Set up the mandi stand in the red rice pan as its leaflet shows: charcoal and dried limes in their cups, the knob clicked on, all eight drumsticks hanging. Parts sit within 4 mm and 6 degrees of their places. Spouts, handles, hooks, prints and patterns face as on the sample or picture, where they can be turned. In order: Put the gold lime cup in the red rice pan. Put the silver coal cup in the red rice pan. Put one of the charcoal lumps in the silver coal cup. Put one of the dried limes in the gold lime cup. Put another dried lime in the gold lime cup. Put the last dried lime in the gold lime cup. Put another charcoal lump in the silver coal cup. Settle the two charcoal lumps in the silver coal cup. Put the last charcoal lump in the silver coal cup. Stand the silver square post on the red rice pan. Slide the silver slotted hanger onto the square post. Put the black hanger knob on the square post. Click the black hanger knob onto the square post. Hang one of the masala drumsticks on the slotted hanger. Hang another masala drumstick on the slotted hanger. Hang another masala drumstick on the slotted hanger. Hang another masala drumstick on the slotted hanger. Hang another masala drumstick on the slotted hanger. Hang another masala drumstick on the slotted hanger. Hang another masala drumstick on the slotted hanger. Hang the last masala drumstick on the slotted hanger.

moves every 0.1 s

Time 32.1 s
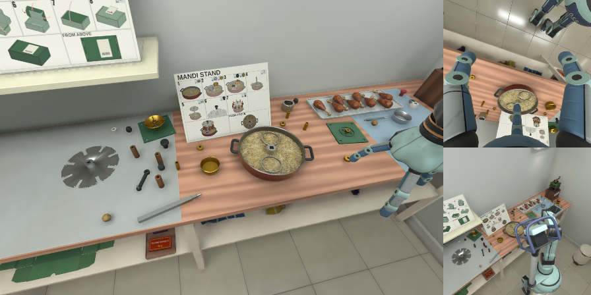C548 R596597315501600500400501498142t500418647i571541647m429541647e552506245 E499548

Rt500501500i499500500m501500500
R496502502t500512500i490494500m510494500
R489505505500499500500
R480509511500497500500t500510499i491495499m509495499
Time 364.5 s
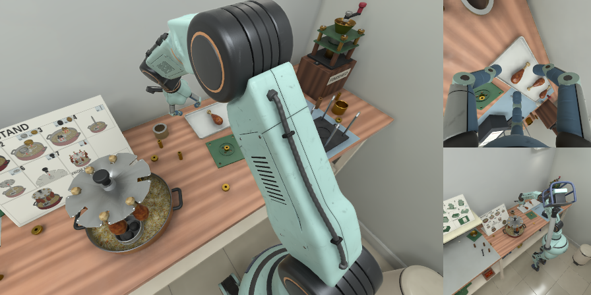C552 R470626407511589544557458571062t500461647i534520646m466519647e506531315 E468552

R534519535497501504500
R534519534497501505500
R537518534497501505500
R537516533497501505500
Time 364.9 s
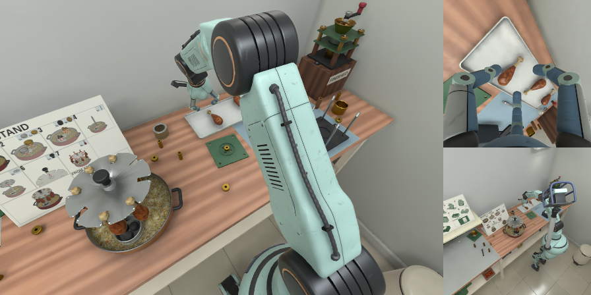C552 R486635422506592539561466572062t500461647i534520646m466519647e512537326 E468552

R537514533497501506500
R538513533498501506500
R540512533498501505500
R540511532498501505500
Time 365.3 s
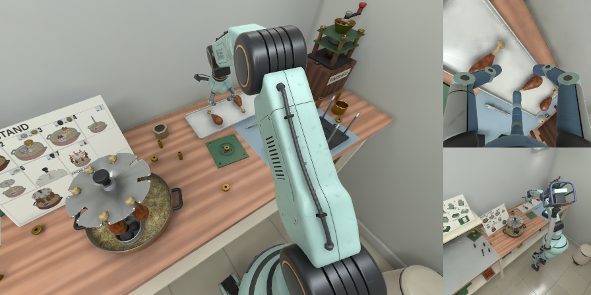C552 R503640436499594535564474572062t500461647i534520646m466519647e521545336 E468552

R537510530498500505500
R535509528499500505500
R531509524499500505500
R526508519500500504500
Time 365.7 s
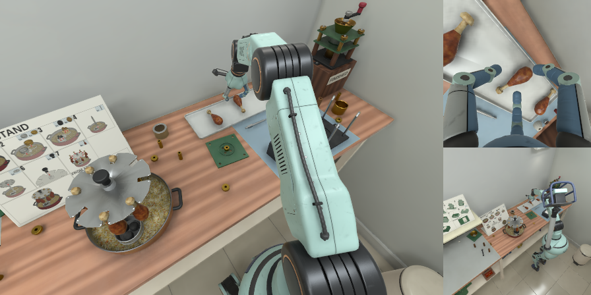C552 R517644448491594533566481573062t500461647i534520646m466519647e530556345 E468552

R521507516500500503500
R515507513
R509508509500500501500
R504507506
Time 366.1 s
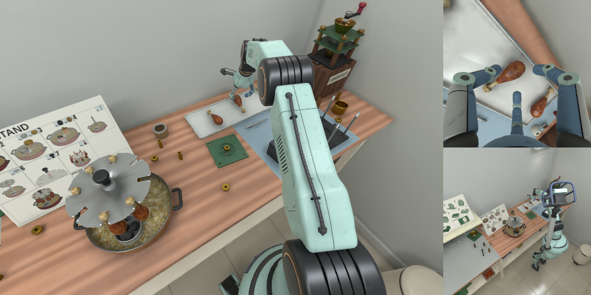C552 R523647453489594532566483573062t500461647i534520646m466519647e535564349 E468552

R501503503
hold
hold
hold
R500500500
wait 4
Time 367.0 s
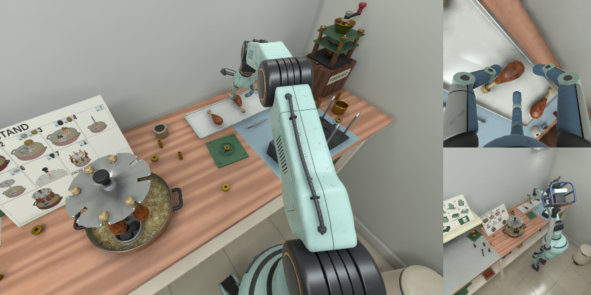C552 R523648453489594533566483573062t500461647i534520646m466519647e535565349 E468552

R499507501
R498514503499500500500
R498518505
R498519505
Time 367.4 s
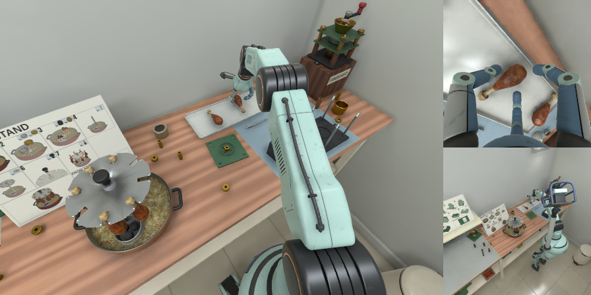C552 R523654455489594532566483573062t500461647i534520646m466519647e535570351 E468552

R498515505
R499511504
R500506502
hold
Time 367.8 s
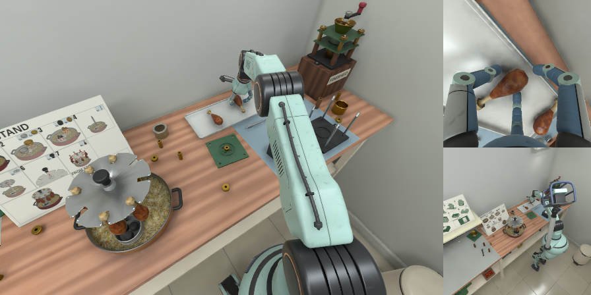C552 R522658456489594532566483573062t500461647i534520646m466519647e535576353 E468552

hold
Rt500505500i496498500m504498500
hold
Rt500506500i496498500m504498500
Rt500506500i496498500m504498500
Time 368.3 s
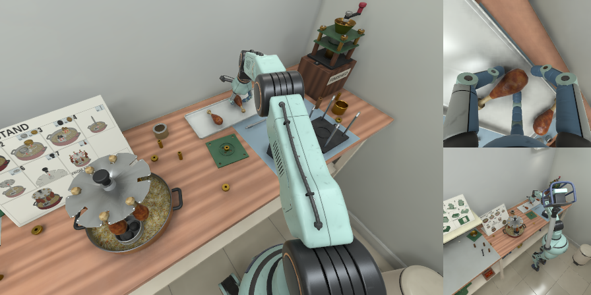C552 R522658456489594532566483573052t500467647i530518646m470517647e535575353 E468552

Rt500506500i496498500m504498500
Rt500506500i496498500m504498500
Rt500506500i496498500m504498500
Rt500506500i496498500m504497500
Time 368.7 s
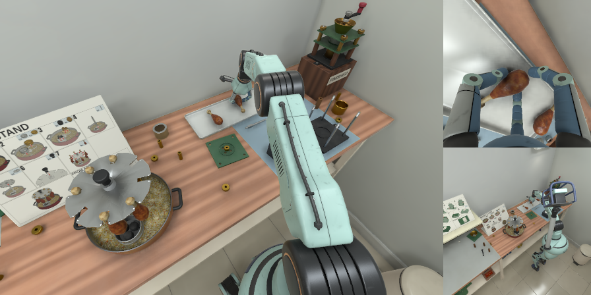C552 R522658456489594532566483573042t500474647i525515646m474516647e535575353 E468552

Rt500500499i496497500m500499500
Rt500499499i496497500
Rt500503499i500499500m502498499
Rt500510498i494497498m510494497
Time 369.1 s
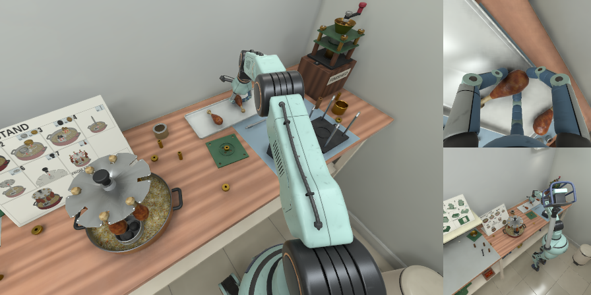C552 R522658456489594532566483573040t500474647i524513647m474515647e535575353 E468552

Rt500514496i489494495m515491494
hold
Ri489493495
hold
hold
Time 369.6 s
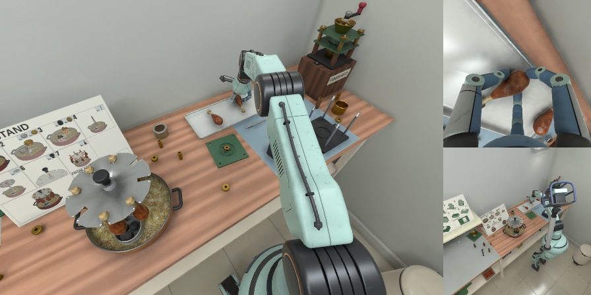C552 R522658456489594532566483573036t500477647i522513646m476515646e535575353 E468552

R500497500
R500494498
R498489493498501500500
R495484487495502501500
